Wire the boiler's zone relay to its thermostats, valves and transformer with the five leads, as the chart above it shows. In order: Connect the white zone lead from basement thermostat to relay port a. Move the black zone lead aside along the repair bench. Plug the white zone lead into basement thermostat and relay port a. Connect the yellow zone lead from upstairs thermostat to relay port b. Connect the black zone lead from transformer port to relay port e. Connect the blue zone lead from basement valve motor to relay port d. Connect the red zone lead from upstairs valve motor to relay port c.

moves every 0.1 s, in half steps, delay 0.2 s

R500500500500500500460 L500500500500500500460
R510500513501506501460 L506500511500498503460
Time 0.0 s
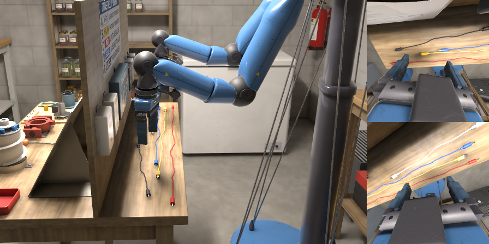C520 R477616655500600500522500598094e555574658 L473616530500600500523500597094e547583547

R526502531504516504460 L513500529500492506460
R541504547507526507460 L521500548499488510500
R547504558510530507460 L527500559499486513460
R551506563510532507471 L530500564499484513462
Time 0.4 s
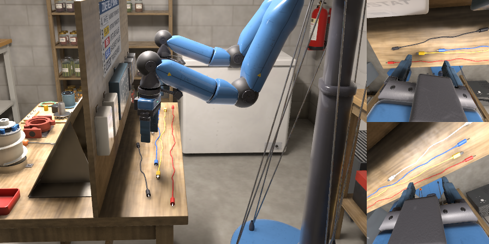C520 R480617659498600502530498595064e558576659 L475616534497600500519501598073e550584548

R552506564511534508500 L528502566499484513500
R551506563511534508500 L528504566500484511500
R549506561510534507500 L527504564502484513500
R551506563510534507500 L528502566500484514500
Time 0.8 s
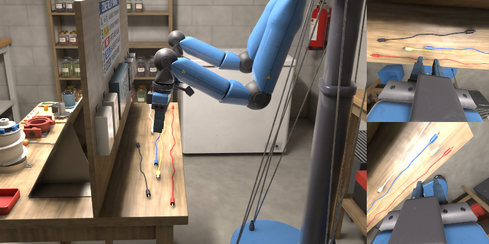C520 R492618673493599511553494585028e570582662 L481617548487599497507504600028e561588553

R552504561511534508500 L528502566499484513500
R552504561511534508500 L530502564499484513500
R551506563511532508500 L530500564500484514500
R552506564511532508500 L528502566500484514500
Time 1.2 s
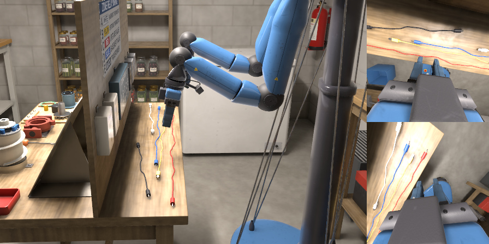C520 R501619685491598519571492570028e581586664 L486617561479598495495504600028e572590556

R554504562510534507500 L528502566500484514500
R552504561510534507500 L530502564502484513500
R552506561511534508500 L530502564500484511500
R552506561511534508500 L528502566499484513500
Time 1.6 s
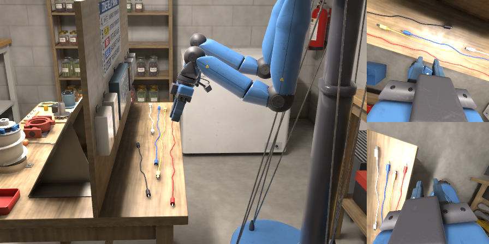C520 R513620699492595529587493549028e591589664 L493617575469595491482504598028e581590556

R552504561511534508500 L528500566500484514500
R554504562510532507500 L527500562502484513500
R552504561510532507500 L524502556500486511500
R542504551510528507500 L519502546500488508500
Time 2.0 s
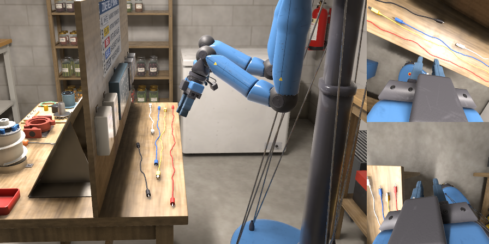C520 R526621714495592539598496522028e599590663 L500618591460591486468501595028e584590555

R532502536507520504500 L515500534500492506500
R520500522504512501500 L509500520500496503500
R510500513503508503500 L504500510500498503500
R504500504 L503500503
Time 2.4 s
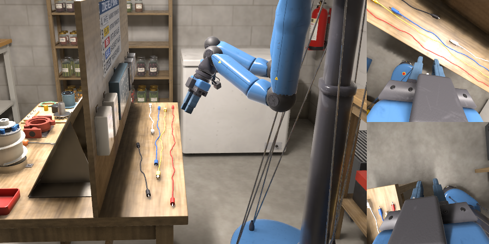C520 R534622724499589545600500503028e603590662 L504618601456588482461499592028e582590556

hold
hold
hold
B502500503
R500500500 B509501512
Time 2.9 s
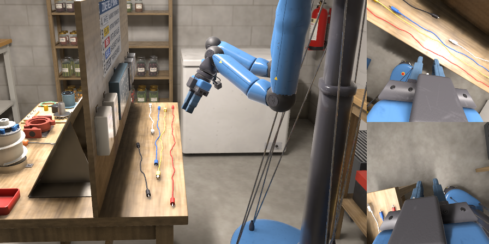C520 R535622725499589546600501501028e604590662 L504618601455587482460499592028e582590556

L499500501 B517503523
B525504533
B530505540
B533506544
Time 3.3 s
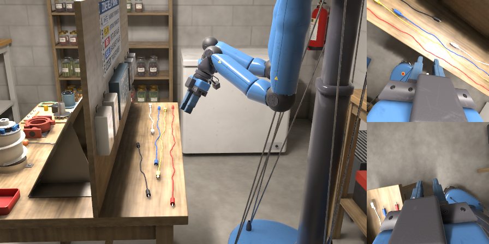C520 R528622723497589545600501505028e598590662 L502617598455587480457499590028e580590555

B533506544
B531505541
B526504536
R504498501500500500500 B519503527
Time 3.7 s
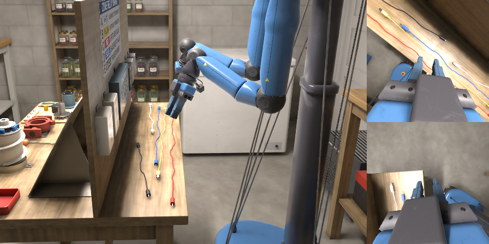C520 R498622711492589545598501517028e576590660 L487618584459588475446499584028e573590552

R504498501 B511502516
hold
hold
hold
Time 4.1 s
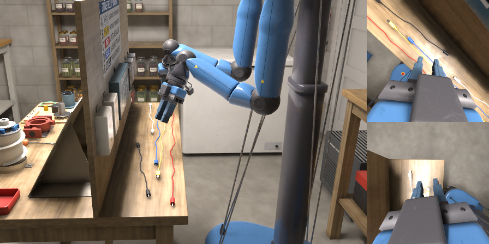C520 R480622701488589544597500525028e563590657 L481618573461588471439499579028e568590549

hold
hold
hold
R490506502 L493508516500490500500
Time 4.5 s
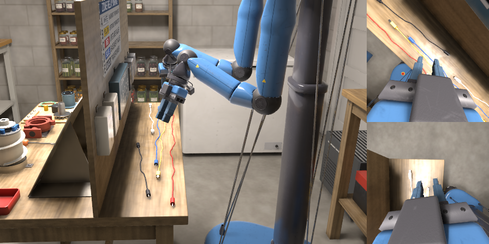C520 R481622701488589544597501526028e563590657 L482618573461587471439499579028e568590549

R486510503500502500500 L491514536500478500500
R480514506500504500500 L488518547501470499500
R476518508500504500500 L486522553501468499500
R473520508500504500500 L483524556501466499500
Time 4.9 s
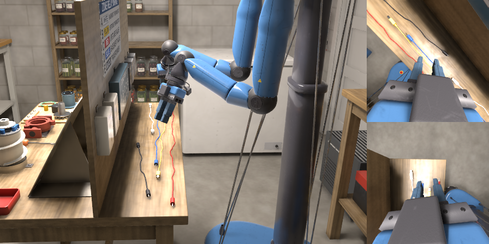C520 R480623701488589544597500525028e561590657 L480619576463587469435499576028e564590552

R470522508500504500500 L484526557501466499500
R469524506500506500500 L486524555501466499500
R469522506 L486524555501466499500
R469522506500504500500 L486524555503466500500
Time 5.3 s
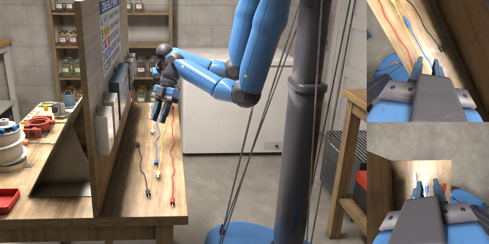C520 R473628703490589544598500522028e556590659 L477625589474588461416499555028e553588562

R470522508500504500500 L487524557503466500500
R470520508500504500500 L486524558501466499500
R475518506500504500500 L484524557501466499500
R479514505499504501500 L486522555503466500500
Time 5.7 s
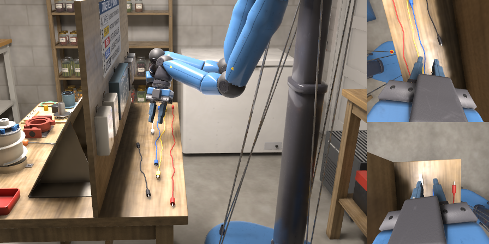C520 R466633705492589545598500518028e549588660 L474631601485588456405499531028e541582574

R483512503 L487522554503468500500
R489510503500502500500 L490516543503476500500
R490506502 L495510528503484500500
R493502502 L498506517501490499500
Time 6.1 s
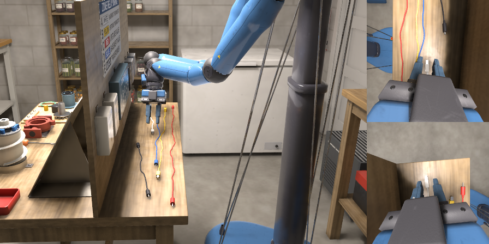C520 R462637706493589545599500515028e543587661 L470636613498589454400500505028e529571586

R497502500 L499504510500494500500
hold
hold
hold
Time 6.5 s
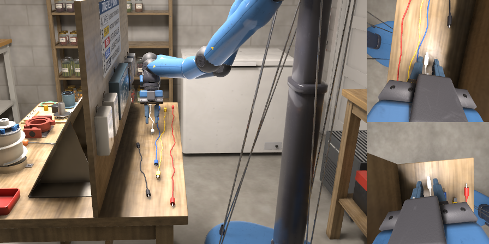C520 R460638707494589545599500515028e541586662 L469638618502589454400501496028e524565592

hold
R503522494500504500500 L501522499501496499500
R505544491500506500500 L503544497501490499500
R503546494500504500500 L503544497
R500534497 L500534500501498501500
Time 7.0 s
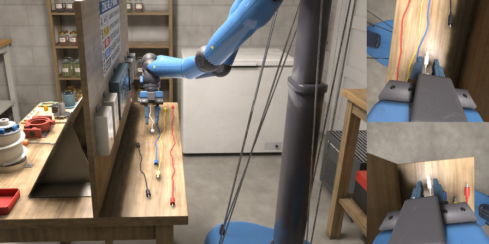C520 R460638706493589545599500514028e541586662 L469638618502589455400500495028e523564592

R500518500 L500520500
hold
R501506501500500500472 L500504500500500500473
hold
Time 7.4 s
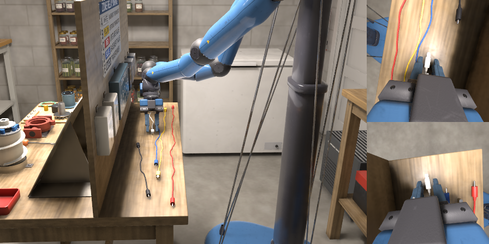C520 R460647705495589545599500512028e541586662 L470647618504589455400500491027e519559595

hold
hold
hold
hold
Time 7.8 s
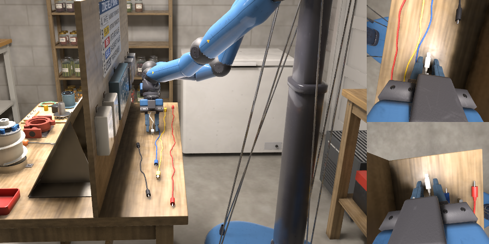C520 R460647705494589546599500512028e541586662 L470647618504589455400500491021e519559595

hold
hold
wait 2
R498490493497498503500 L498490493501502501500
R498474484494498503500 L497472489504504504500
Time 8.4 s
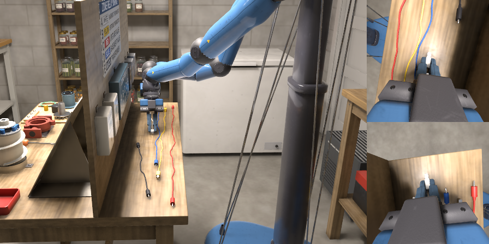C520 R461647705495589545599500512012e541586662 L470647618504589455400500491012e519559595

R499466472493494504500 L498466479507506507500
R500470450490490510500 L498472465510512513500
R499478435485486516500 L498480453513516515500
R498480424481482517500 L495482448515518519500
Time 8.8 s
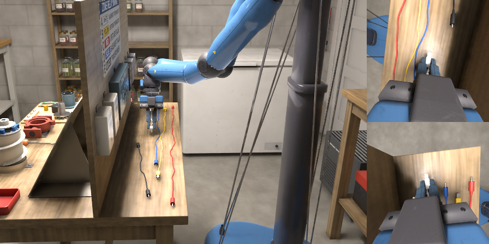C520 R460642701490591541599504515012e543587661 L469642615498591459400496495012e526569588

R498480415478480517500 L492482445517520522500
R497482411478480517500 L493480444519520524500
R497480411476480519500 L493478444519520524500
R497478411476480519500 L492478445517522522500
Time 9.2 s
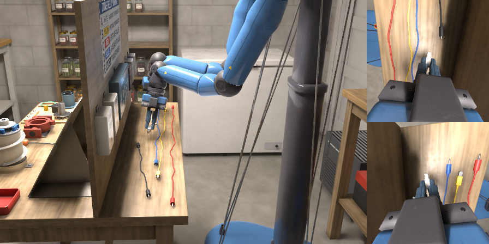C520 R460637683474593525594520526012e553589658 L468638603480594473402481508012e540582572

R497478411478480520500 L492478445517522522500
R499478411478480520500 L493476446519522524500
R499478411476480519500 L495476448520522522500
R498476410476480519500 L495476448520520522500
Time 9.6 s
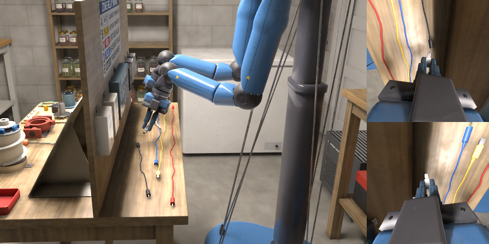C520 R459633663458591505586538535012e562590656 L466633592461592491409463519012e555589557

R498476410476480519500 L493476449519520524500
R501476409476480519500 L495476451519522524500
R499474411478480520500 L496476449519522524500
R499474411478480520500 L496476449520520522500
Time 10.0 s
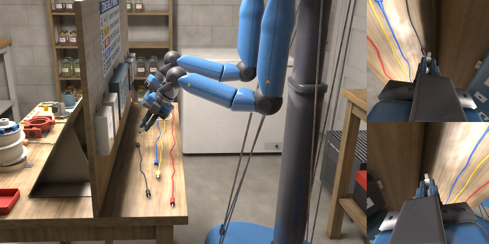C520 R459627643447583482573556539012e569590656 L465628580446583512421445526012e569590548

R501474409476480519500 L496474449519520521500
R502474411476478519500 L496474449517520522500
R502474411478480520500 L496474449519522524500
R501474409478480520500 L497474448520522522500
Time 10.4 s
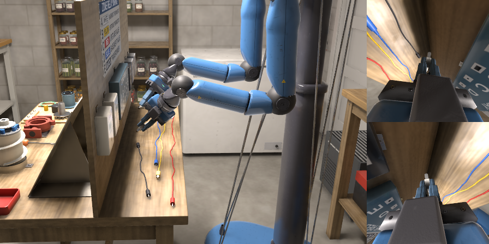C520 R459622626440571463560570538012e573590657 L464623570438572530434431528012e580590547

R502474411476480519500 L497472448520522522500
R502472411476480519500 L497472448517522522500
R502472411478480520500 L499472446517522522500
R504472412478478520500 L499470443520522522500
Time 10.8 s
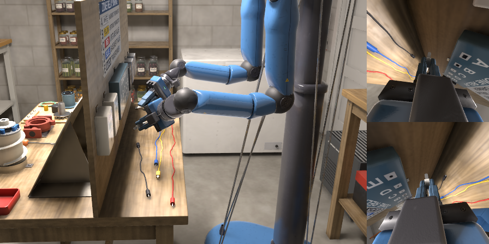C520 R460616604438552441541585532012e574590657 L463616557433552553454415525012e579590551

R504472412476478519500 L500472442520522522500
R504472412476480519500 L502472441519522521500
R504472412478480520500 L503472439519520521500
R505472414478480520500 L503470439519520521500
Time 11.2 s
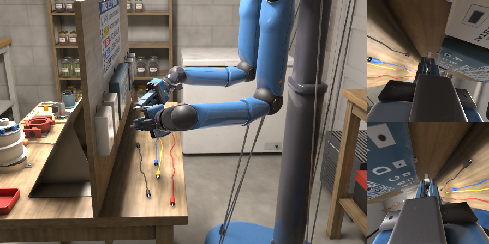C520 R461610584443532424524595522012e570590657 L464610544436532570473406518012e570590548

R507470415478480520500 L504472438519522521500
R504472421479480519500 L503474439519522521500
R500476431482482516500 L500476445517518519500
R489484454487488510500 L489482462510512513500
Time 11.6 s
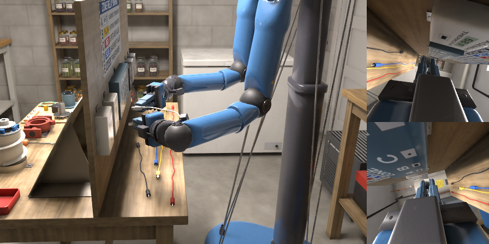C520 R463603566452510413507599508012e563590654 L465604531444511582491401507012e557589537

R477492478 L477490481504506504500
R479498493499498501500 L477496495501502501500
R487498499499500501500 L486498500
L494498500500500500500
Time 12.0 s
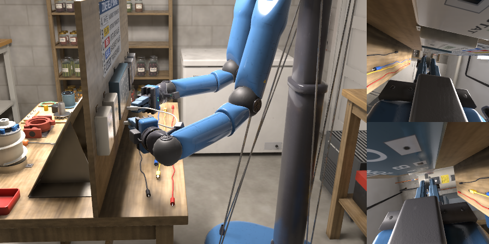C520 R459600557458500409501600500012e554589649 L461601523451500587499400500012e548585527

hold
hold
R500500500
hold
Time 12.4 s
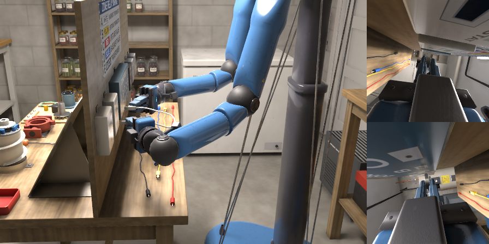C520 R458600557458500409500600500012e553589648 L460601523451500587500400500012e546584526

R497500500 L497498500
R497498497 L493496499
R496496496 L490496499
R494498497 L489498500
